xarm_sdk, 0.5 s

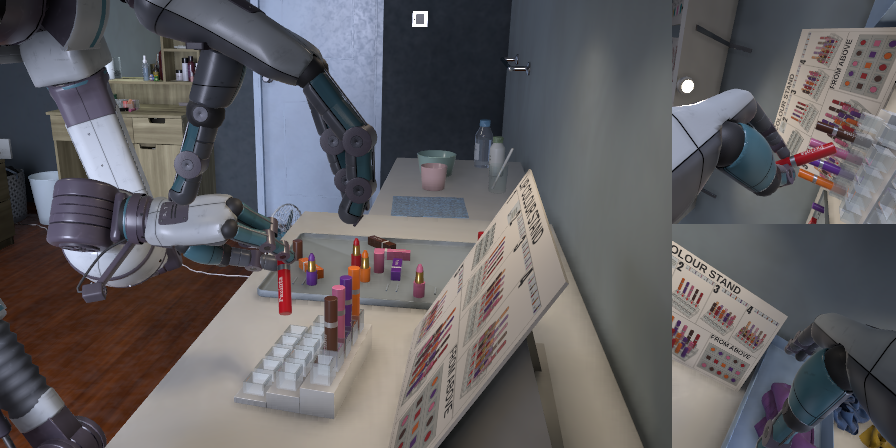R 622 -309 332, 0 0 -100, 100 0 0, 119, tips 21 -14 152, 30 130 154, 6 130 155. L 528 -14 162, 66 54 -51, -73 34 -59, 2, tips 21 -42 153, 24 -74 155, 9 -56 79. Base. Camera 793 -796 462, -22 93 -30, 97 23 0
right.set_servo_cartesian([622.1, -308.8, 331.9, 180.0, 0.2, 90.0])
right.set_gripper_position(850)
right.move_thumb(21.3, -13.6, 151.9)
right.move_index(29.9, 129.6, 153.6)
right.move_middle(5.7, 130.3, 154.5)
left.set_servo_cartesian([528.3, -13.5, 162.1, -131.3, 38.8, -79.7])
left.set_gripper_position(12)
left.move_thumb(21.1, -42.4, 153.1)
left.move_index(24.0, -73.5, 155.2)
left.move_middle(8.9, -55.6, 78.9)
base.move(0.0, 0.0, 0.0)

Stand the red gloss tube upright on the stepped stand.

right.set_servo_cartesian([622.2, -308.6, 331.7, 180.0, 0.0, 90.0])
left.set_servo_cartesian([550.3, -74.4, 160.5, -107.1, 61.3, -72.1])
left.set_gripper_position(0)
left.move_thumb(22.6, -51.6, 151.0)
left.move_index(25.3, -64.5, 152.7)
left.move_middle(8.8, -55.6, 78.7)
base.move(-0.1, -0.1, 0.0)
